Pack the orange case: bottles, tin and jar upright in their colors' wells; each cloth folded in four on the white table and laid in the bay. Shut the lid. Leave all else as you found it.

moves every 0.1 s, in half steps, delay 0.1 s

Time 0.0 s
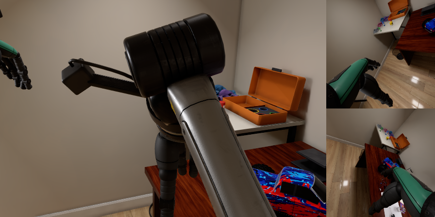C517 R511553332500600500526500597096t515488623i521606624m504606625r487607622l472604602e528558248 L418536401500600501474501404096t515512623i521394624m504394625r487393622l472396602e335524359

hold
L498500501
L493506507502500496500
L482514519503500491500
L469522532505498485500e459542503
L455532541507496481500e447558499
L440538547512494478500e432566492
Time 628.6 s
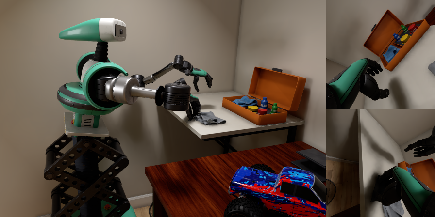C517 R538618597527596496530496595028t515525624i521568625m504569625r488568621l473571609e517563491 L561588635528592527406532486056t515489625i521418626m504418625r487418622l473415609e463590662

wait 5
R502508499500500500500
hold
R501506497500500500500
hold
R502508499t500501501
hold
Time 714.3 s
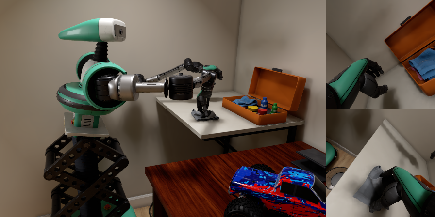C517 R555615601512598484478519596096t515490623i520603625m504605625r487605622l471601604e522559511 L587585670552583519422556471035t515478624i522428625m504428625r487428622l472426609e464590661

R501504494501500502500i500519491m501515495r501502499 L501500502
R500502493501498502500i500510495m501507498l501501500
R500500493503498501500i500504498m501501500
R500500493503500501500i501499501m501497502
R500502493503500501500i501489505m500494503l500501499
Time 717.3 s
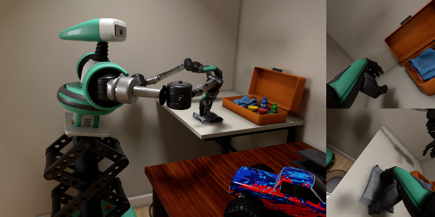C517 R557616591509600496476506597096t515488623i521596626m504606625r488607621l472605602e519564498 L587585671552583519422556471035t515478624i522428625m504428625r487428622l472426609e464590661

R501502494500500500500m500501501
hold
R501502497
Ri500497501
hold
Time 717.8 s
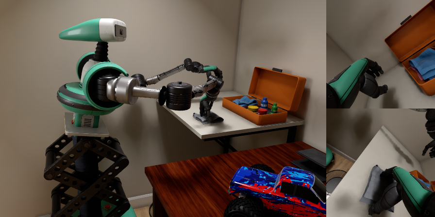C517 R557616590508600496476505597096t515488623i521597626m504607626r488607621l472605602e519564497 L587585671552583519422556471035t515478624i522428625m504428625r487428622l472426609e464590661

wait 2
Rm499500499
R500500500i500498500
R502494499i500499500
R502482499
R500466500
R499456503497502499500i500506499
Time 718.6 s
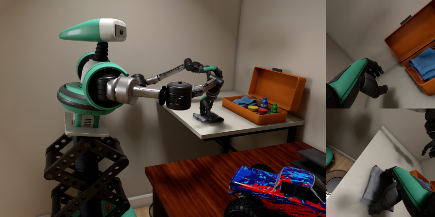C517 R558613590508600496476506597096t515488623i521596627m503607625r488607621l472605602e519563497 L587585671552583519422555471035t515478624i522428625m504428625r487428622l472426609e464590661

R501452509494502499500i500509498
R502458513494500499500i500508498
R502472513496500501500
R501484509i500502499m501500500
R501492504
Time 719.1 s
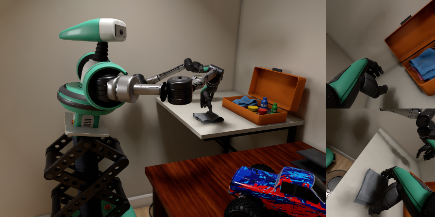C517 R558604592509599492477510597096t515488623i521605624m503607625r488607621l472605602e520559501 L587585671552583519422556471035t515478624i522428625m504428625r487428622l472426609e464590661

hold
hold
R499500503t500504501i500497501m500498500r500498500l500499501
R502498506499500498500t500513501i500489501m500492500r500492500l500495503
R501496509t500518501i500484501m500487500r500487500l500491505e501490509
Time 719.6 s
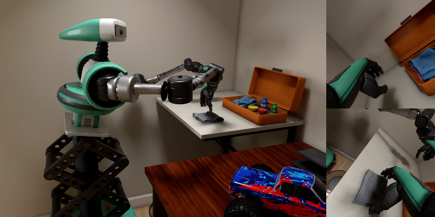C517 R558603593509599492477510597096t515490623i521604624m504606625r488606621l472604602e520559501 L587585671552583519422555471035t515478624i522428625m504428625r487428622l472426609e464590661

R499496513t500515500i500487500m500487500r500487500
R498494516498500501500t500513500i500488500m500487500r500487500l501491504
R499496517t500513500i500487500m500488500r500487500l501490503
R500494522497500499500t500513500i500487500m500488500r500487500l500489502
R500494519497500499500t500510500i500489500m500488500r500488500l500489501
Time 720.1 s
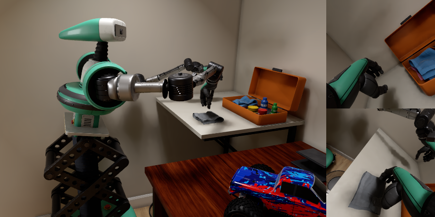C517 R558602597509599490477512597050t515516624i521579625m504583625r488582621l473587609e521557507 L587585671552583519422555471035t515478624i522428625m504428625r487428622l472426609e464590661

R499494517497500499500t500502500i500495500m500489500r500494500l500489500
R499494513t500501500i500497500m500495500r500495500l500496500
R499496510t500501500m500496500r500497500l500496500
Ri500498500m500501500l500497500
R501498502t500500501i501500500m499499500l500499500
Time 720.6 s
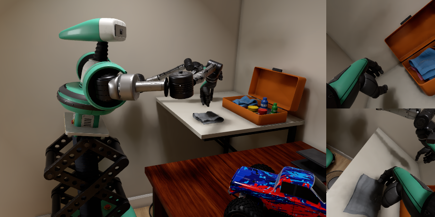C517 R558601600509599489477513597038t515520624i521573625m505573625r488574621l473577609e521556510 L587585671552583519422555471035t515478624i522428625m504428625r487428622l472426609e464590661

Rt500501500i500499500l500498500
Rt500506500i500497500m500498500
Rt500502500i500499500m501500500
R498500501i500501500m500499500
R496506505498498501500t500498500
R493516512498496501500
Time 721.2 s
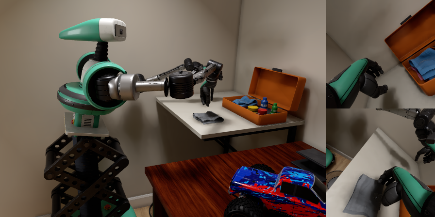C517 R558601600509599489477513597034t515523624i521571625m504573625r488573621l473575609e521556510 L587585671552583519422555471035t515478624i522428625m504428625r487428622l472426609e464590661

R490532521500492500500t500499500
R488544525500488500500
R490552521499488503500m500501500
R493552514501488502500e502518518
R495542508500492500500
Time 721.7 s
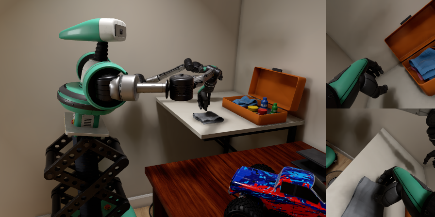C517 R556610605509599489470513594035t515522624i521572625m504572625r488573621l473575609e522561515 L587585671552583519422555471035t515478624i522428625m504428625r487428622l472426609e464590661

R498524504
R498512501500498500500
hold
hold
hold
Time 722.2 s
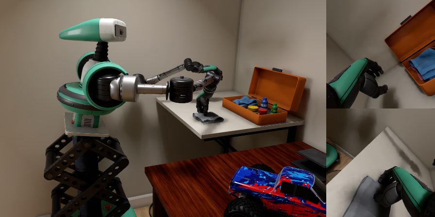C517 R555617607509599489466513593036t515522624i521572625m504573625r488573621l473575609e522563517 L587585671552583519422555471035t515478624i522428625m504428625r487428622l472426609e464590661

Rm500499500r500499500
R499502498
R501504497
R502506499
R500506500
R500506500
R501506497
hold
Rt500501500
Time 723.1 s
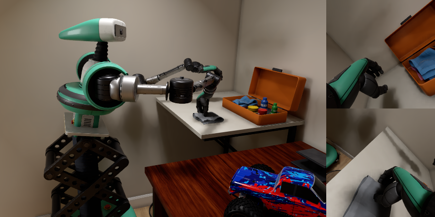C517 R555617606509599490466513593035t515522624i521572625m504572625r488573621l473575609e522563517 L587585671552583519422556471035t515478624i522428625m504428625r487428622l472426609e464590661

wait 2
Rt500505500i500496500m500496500r500496500l500496500
hold
Rt500505500m500496500r500496500l500496500
Rt500505500i500496500m500496500r500496500l500495500
Rt500505500m500496501r500496500l500495500
R500508500t500506499i500496500m500496500r500496500l500495500
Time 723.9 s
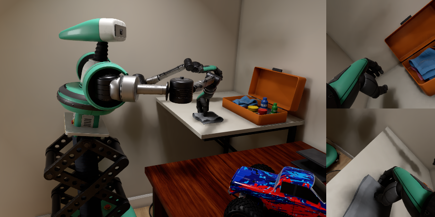C517 R555617606509599490466513593027t515526625i521568625m504567625r488568621l473570609e522563517 L587585671552583519422556471035t515478624i522428625m504428625r487428622l472426609e464590661

R500506500t500506499i500496500m500495500r500496500l500495500
Rt500506500m500494500r500496500l500494500
Ri500496500m500495500r500496500l500494500
Rt501506500i500496501m500494500r500496500l500494500
Rt500503499i500496500m500494499r500496500l500494500
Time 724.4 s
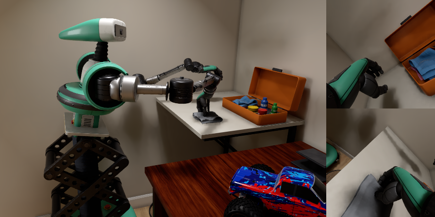C517 R555617606509599489466513593016t515529625i521562625m504560626r488561621l472560609e522563517 L587585671552583519422556471035t515478624i522428625m504428625r487428622l472426609e464590661

R500508500i500495500m500494499r500496500l500494500
Ri500493499m500494499r500495500l500494500
Rm500494500r500495500l500494500
R501506497i500494500m500494500r500495500
Ri500495500m501493499r500495500
